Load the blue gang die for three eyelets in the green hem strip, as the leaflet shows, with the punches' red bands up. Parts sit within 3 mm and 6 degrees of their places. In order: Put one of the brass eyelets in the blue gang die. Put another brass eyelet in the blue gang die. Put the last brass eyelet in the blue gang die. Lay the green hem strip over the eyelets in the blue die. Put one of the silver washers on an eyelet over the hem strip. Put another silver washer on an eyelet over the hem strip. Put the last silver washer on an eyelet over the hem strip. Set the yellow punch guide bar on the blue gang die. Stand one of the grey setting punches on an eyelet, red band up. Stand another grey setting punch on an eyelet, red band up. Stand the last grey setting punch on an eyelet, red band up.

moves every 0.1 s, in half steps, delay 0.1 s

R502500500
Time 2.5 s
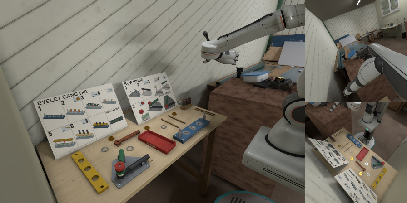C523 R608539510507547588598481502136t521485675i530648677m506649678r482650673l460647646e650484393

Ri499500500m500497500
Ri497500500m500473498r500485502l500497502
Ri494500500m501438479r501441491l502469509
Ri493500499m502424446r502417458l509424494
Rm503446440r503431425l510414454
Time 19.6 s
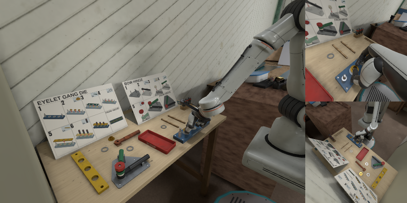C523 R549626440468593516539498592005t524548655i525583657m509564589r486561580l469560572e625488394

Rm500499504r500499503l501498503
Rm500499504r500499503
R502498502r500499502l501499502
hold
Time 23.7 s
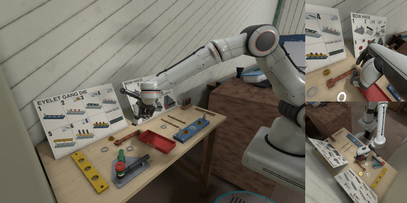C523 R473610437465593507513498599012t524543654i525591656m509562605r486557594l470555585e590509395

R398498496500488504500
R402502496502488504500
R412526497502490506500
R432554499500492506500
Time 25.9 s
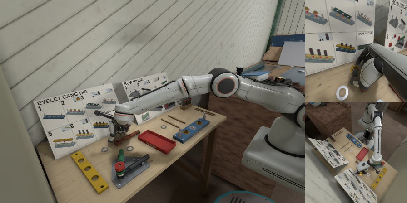C523 R440635435463593502501498600012t524543654i525591656m509562605r486557594l470555585e567544396

R502500500500502500500t501500500i500499500
Rt501502499i501498499m500500498r500500498l500500499
Rt500501500i500496500m499500500r499500500l500501500
Ri501496500r500500501l500500501
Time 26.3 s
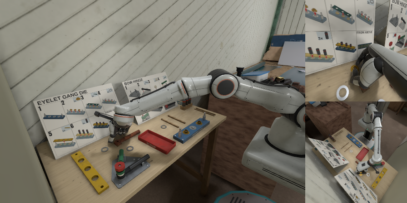C523 R440636435463593502502498600006t525546654i525587656m509562604r486557593l470555584e567545396

Rt500503501i500496501l500500501
Rt500500501i500499500
Rt500501499i500498499r500500499l500500499
Rt501503497i501496497m500500496r500500496l501500496
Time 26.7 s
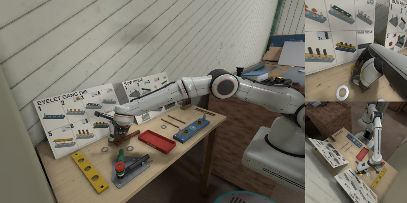C523 R440636435463593502502498600003t524548655i526584657m508561605r486557594l470555585e567545396

Rt501505497i501494497l501501496
Rm501500495r500500496l501501496
Rt500507498m501500495r500500496l501501496
R504496500r500500496
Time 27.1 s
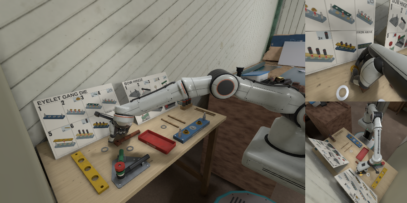C523 R440636435463593502502498600003t525548654i526583656m509561600r486557589l470556580e567545396

R504488500m500500496r499501496l501501497
R502476500t501505498i501495498m500500496r499501496l500501497
R502458500t501503498i500497499m500500496r500501496l500501497
R504442500m500501497r500501497l500501498
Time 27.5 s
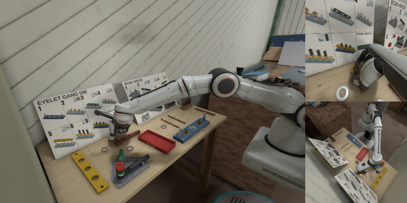C523 R440633435463593502502498600003t524548655i526583657m509562594r486558584l470558576e567544396

R514426501m500501499r500502499
R528420502500502500500t500503499m500501501r499501501l500500501
R556440506500504500500
R581470510500508498500t500504499i501496498
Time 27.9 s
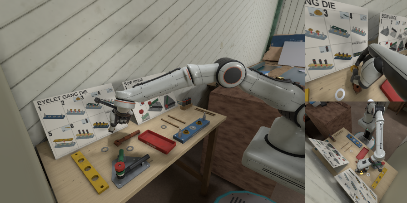C523 R444618436462592503502498600004t524548654i525583657m510563593r486559583l469558575e571534396

R599492514500510498500t501505498m500500499r500501498l501500499
R601496512500510500500i501495498m500501497r500501497l501501498
R607500515500510498500t501506497i501494497l500501497
R607500515500510498500m500501497r500501498
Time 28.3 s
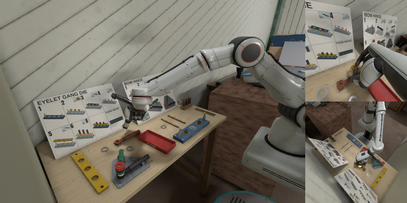C523 R465616439462592505509498600004t524548655i526583657m510563591r486560581l469559574e583516396

R605500514500510498500r500501498
R605500514498510498500
R605498514498512496500
R603498514500512496500
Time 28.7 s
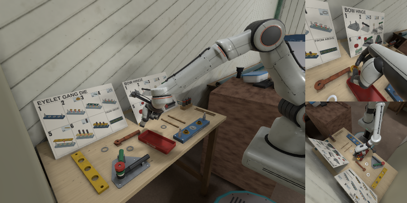C523 R488616442462592507516499599004t524548655i525583657m510564589r486561580l469559572e596503396

R605500512500510498500
R605500514500510498500
R605500514500510498500
R605500514500510498500
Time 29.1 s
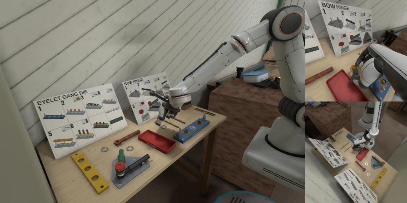C523 R510616445463592510523498597004t524548655i525583657m510564589r486561580l469559572e609495396

R603500514500510498500
R603500514500510498500
R603500514500510496500
R605500514500512496500
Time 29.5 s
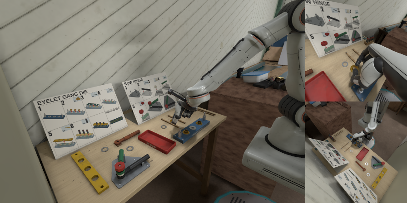C523 R533616448464592513530498595004t524548655i525583657m510564589r486561580l469559572e623489396

R605500514500512498500
R603502514500510498500
R587518513498508498500
R563538509500508498500
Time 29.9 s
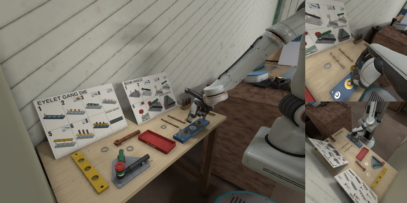C523 R555617451465592515536498593004t524548655i525583657m510564589r486561580l469559572e638485395

R534546507
R512540503500502498500t500505498i501495498
R504526500i501494497
Rt500506497
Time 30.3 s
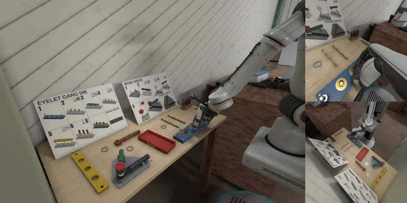C523 R562626452466593516539498592004t524548655i526583657m510564589r486561580l469559572e636485396

Rt501505498i501495498
Rt501503498i501497498
Rt500502499m500499502r500500501l501499501
Rm500499503r500499503l501499503
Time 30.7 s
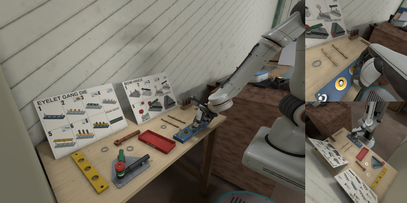C523 R562626452466593516539498592004t524548655i526583657m510564589r486561580l469559572e634486396

R500498502t500503499m500499504r500499503l501499503
Ri500498499r500499503
R500500502
hold
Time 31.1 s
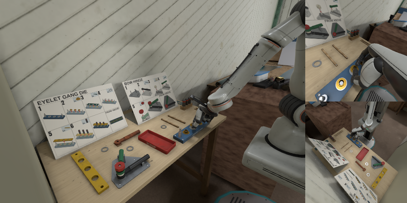C523 R561626452466593516539498592004t524548655i526583656m510563593r486559583l469558575e634486396

Rm500500501l501499501
hold
R502502500
R502508498
R502514498
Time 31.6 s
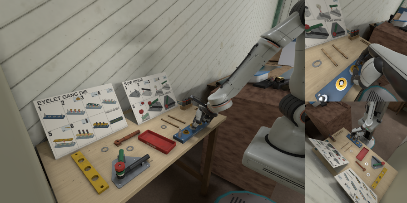C523 R561627452466593516539498592004t524548655i526583656m510563594r486559584l470557576e634486396

R500516498
R502514500
R502506500
hold
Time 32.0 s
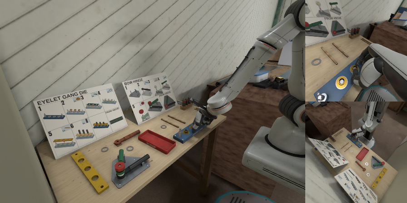C523 R561630452466593516539498592004t524548655i526583656m510563594r486559584l470557576e630487397

hold
R502498500500498500500
Rt500501500i500499500
Rt500499500i500501500
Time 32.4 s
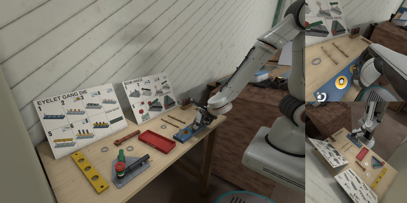C523 R561630451466593516538498592004t524548655i526583656m510563594r486559584l470557576e630487397

hold
Rt500497500i500502500
R502496502i499503500m500499505r500499503l500499502
R502482502t500493500i499508500m499499508r500498507
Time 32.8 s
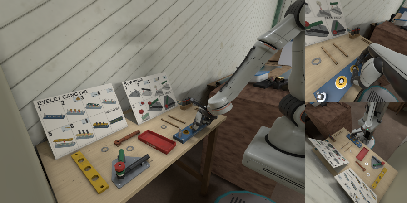C523 R561630451466593516538498592007t524546655i525585657m510563595r486559584l470557576e630487397

R502464502500502500500t500488502i499513500m499500508l500499502
R502436504t500489500i499513500m500499504r500499506l500500502
R499416512i499508500m500500503l500500502
R498404528m500500502l501500502
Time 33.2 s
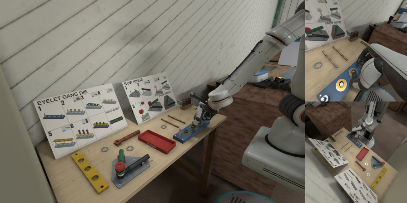C523 R561620452466593516539498592025t524534655i524599657m509561603r486557592l469556579e638485395

R499410542500498500500l501500502
R495426558500488496500l501500502
R494442572499476492500l500500503
R493462586499468490500
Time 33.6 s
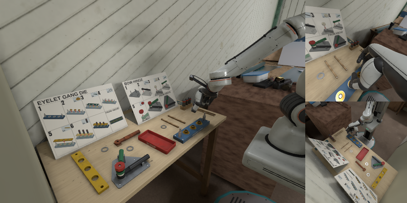C523 R560603462468594513533498594027t524533655i524600657m509562605r486557593l470556582e653484392

R492476596501466490500l500500502
R492492604503468490500
R491498610503468490500
R493502610501470490500
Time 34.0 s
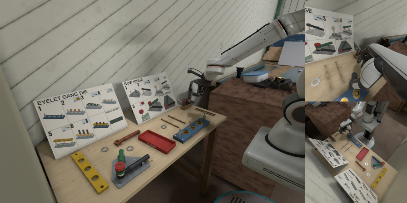C523 R558599483473596503507498600027t524533655i524600657m509562605r486557593l470556584e650484393

R494500604503472492500
R494500598505474492500
R495500592505478492500
R493500592504480494500
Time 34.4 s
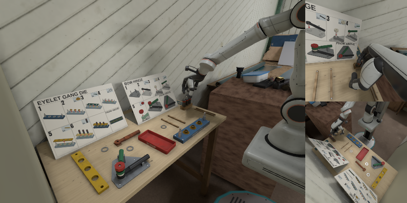C523 R557600504480598497485500599027t524533655i524600657m509562605r486557593l470556584e640486405

R494500600504480494500
R493502610504480494500
R493502612506480496500
R493504610506480496500
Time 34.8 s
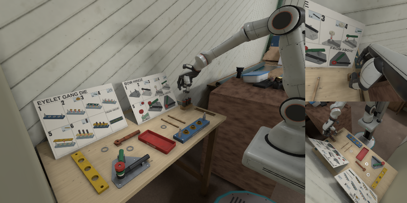C523 R555600526486599496469500595027t524533655i524600657m509562605r486557593l470556584e632491420

R494508606506480494500
R492518606506478494500
R490536598506476494500
R491556586506474494500
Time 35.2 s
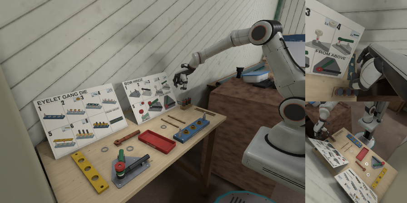C523 R553603550492600496453499588027t524533655i524600657m509562605r486557593l470556584e626501438

R492580570506474494500
R494594548506476494500
R496598530506478496500
R497588514506482498500
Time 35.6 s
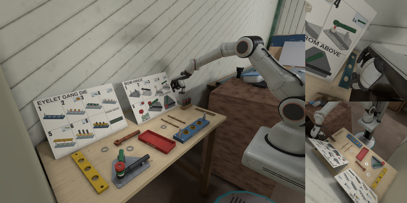C523 R552620564498600498437501577027t524533655i524600657m509562605r486557593l470556584e621516454

R500566504504488498500
R500542500504494500500
R498520498502498500500
hold
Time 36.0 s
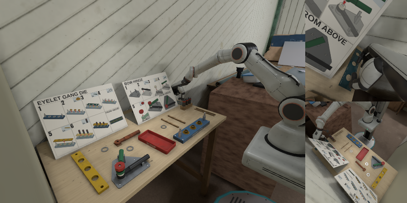C523 R552633565500600500431500572027t524533655i524600657m509562605r486557593l470556584e619524460

hold
hold
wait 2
R500498496
hold
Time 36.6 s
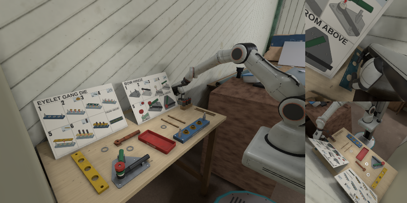C523 R552633565500600500431500572027t524533655i524600657m509562605r486557593l470556584e619525460

hold
hold
R502510494
R503520492
R502526494
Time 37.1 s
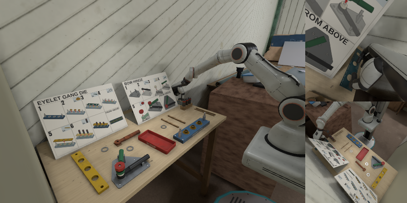C523 R552634564500600500431500572027t524533655i524600657m509562605r486557593l470556584e619525460

R500522498
R500514498
hold
hold
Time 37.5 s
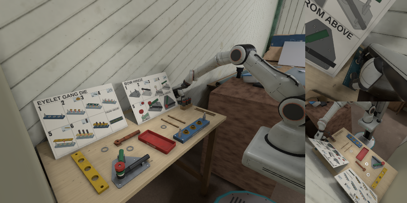C523 R552639564500600500431500572026t524533655i524600656m509562605r486557593l470556584e618526461

Rt500504500i500498501
Rt500507500i500496501
Ri500495500
Ri501495500
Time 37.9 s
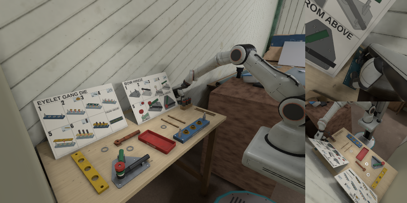C523 R552638564500600500431500572021t524537655i524598657m509562605r486557593l470556584e618526460

Rt500500499i500497499
Rt500504498i501494498m500500497r500501497l501500497
Rt501509496i502490496m500500495r500500496
Rt501510496r500500496l501501496
Rt501511496i502489496m500500495r500500496l501501496
Rm500500496r500500496
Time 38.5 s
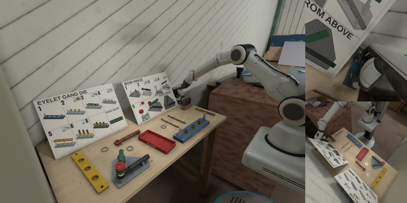C523 R552638564500600500431500572022t524537655i524597656m509562600r486557590l470556581e618526460

Rm500500496r500501496l500501497
Rm500500496r499501496l500501497
Rm500500496r499501496l500501497
Rm500500496r499501496l500501497
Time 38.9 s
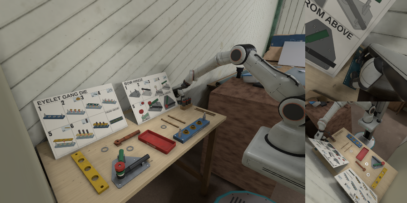C523 R552638564500600500431500572022t524537655i524597656m509562595r486558585l470558577e618526460

Rm500501496l500501497
R502498496
R502490496m500502498r500502498
R502480498
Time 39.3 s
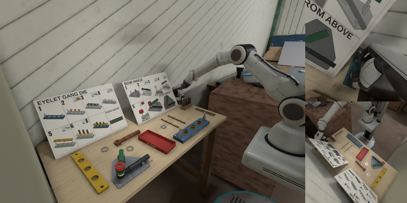C523 R552638564500600500431500572022t524537655i524597656m509563590r486558581l469559573e618526460

R500468500
R500464500r500502499
R500476498
hold
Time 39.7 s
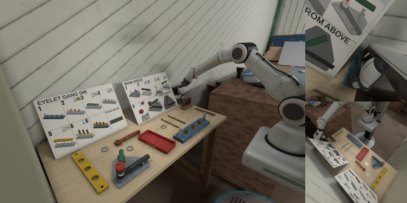C523 R552633564500600500431500572023t524537655i524597656m509564589r486560580l469559573e619524459

hold
hold
R502482498
R502462498
